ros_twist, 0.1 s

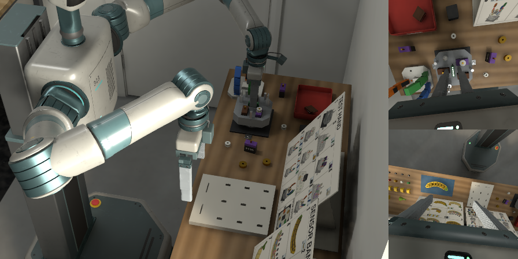R 484 -360 414, 0 0 -100, 0 100 0, 128. L 547 310 101, 0 0 -100, 3 -100 0, 28. Base. Camera 702 -1270 1435, -17 71 -68, 98 22 -1

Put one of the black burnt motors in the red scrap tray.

right_twist: {linear: {x: 0.000, y: 0.000, z: 0.000}, angular: {x: 0.00, y: 0.00, z: 0.00}}
right_gripper: {position: 0.128}
left_twist: {linear: {x: -0.025, y: -0.036, z: 0.035}, angular: {x: 0.00, y: -0.01, z: 1.71}}
left_gripper: {position: 0.028}
cmd_vel: {linear: {x: 0.000, y: 0.000}, angular: {z: 0.00}}
